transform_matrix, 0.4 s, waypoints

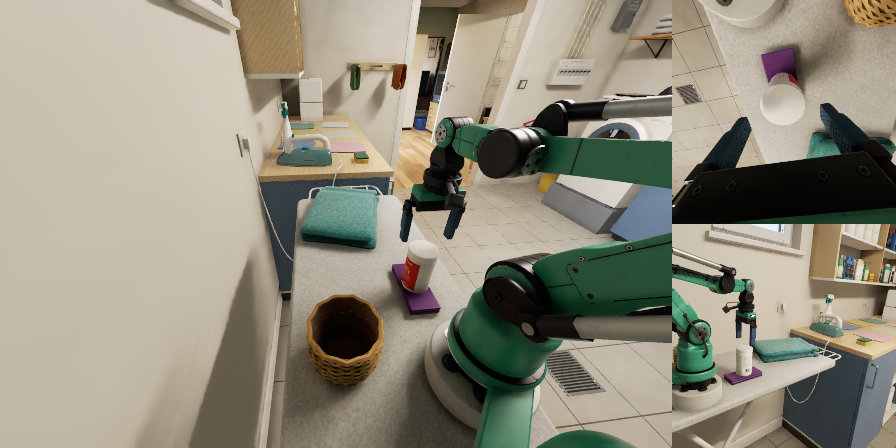R 149 -110 1031, 1 -1 -100, 71 70 0, 76. Camera 56 271 1288, 53 -64 -56, -77 -63 0
matrix: -0.704 0.710 0.006 0.149 0.710 0.704 -0.005 -0.110 -0.008 0.000 -1.000 1.031; gripper: 0.076

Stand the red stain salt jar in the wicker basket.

matrix: -0.705 0.709 0.006 0.149 0.709 0.705 -0.006 -0.108 -0.008 0.000 -1.000 0.992
